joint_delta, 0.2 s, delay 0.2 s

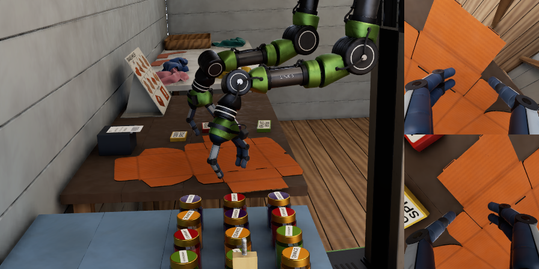R joints -11 7 80 -23 -68 -130, 522 -154 827, -16 9 -98, -82 55 18, 58, tips 0 -38 146, 12 37 147, -12 37 147. L joints 2 5 82 -16 -61 -147, 522 248 825, -15 -9 -98, 85 49 -17, 59, tips 0 39 145, 12 -37 146, -12 -37 146. Torso joints 738. Base. Camera 795 1651 1326, -13 -95 -27, -99 15 -5

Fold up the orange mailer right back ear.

R495492504508520477502t500499500i500501500m500501500 L501501498500501500501t500501500i500500500m500500500 B500500500
